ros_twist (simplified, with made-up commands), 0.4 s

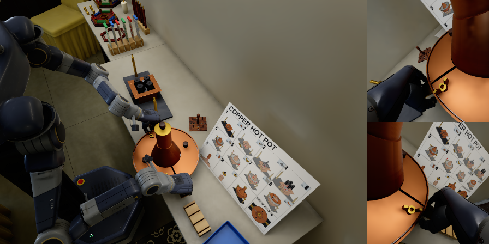R 428 -357 834, 2 0 -100, 100 0 2, 23, tips 16 20 125, 15 73 125, 7 43 74, -10 40 66, -22 39 60. L 426 -38 833, 2 0 -100, -100 1 -2, 23, tips 15 -19 124, 15 -72 125, 7 -44 74, -10 -41 66, -21 -39 60. Base. Camera 287 -706 1741, 25 57 -79, 91 -41 -1

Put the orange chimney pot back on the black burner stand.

right_twist: {linear: {x: 0.000, y: 0.000, z: 0.000}, angular: {x: 0.01, y: 0.01, z: 0.00}}
right_gripper: {position: 0.013}
right_thumb: {thumb_x: 0.000, thumb_y: 0.014, thumb_z: 0.000}
right_index: {index_x: 0.000, index_y: -0.016, index_z: 0.000}
right_middle: {middle_x: 0.000, middle_y: 0.000, middle_z: 0.000}
right_ring: {ring_x: 0.000, ring_y: 0.000, ring_z: 0.000}
right_little: {little_x: 0.000, little_y: 0.000, little_z: 0.000}
left_twist: {linear: {x: 0.000, y: 0.000, z: 0.000}, angular: {x: 0.00, y: 0.00, z: 0.00}}
left_gripper: {position: 0.015}
left_thumb: {thumb_x: -0.001, thumb_y: -0.010, thumb_z: 0.000}
left_index: {index_x: 0.000, index_y: 0.015, index_z: 0.000}
left_middle: {middle_x: 0.000, middle_y: 0.000, middle_z: 0.000}
left_ring: {ring_x: 0.000, ring_y: 0.000, ring_z: 0.000}
left_little: {little_x: 0.000, little_y: 0.000, little_z: 0.000}
cmd_vel: {linear: {x: 0.000, y: 0.000}, angular: {z: 0.000}}
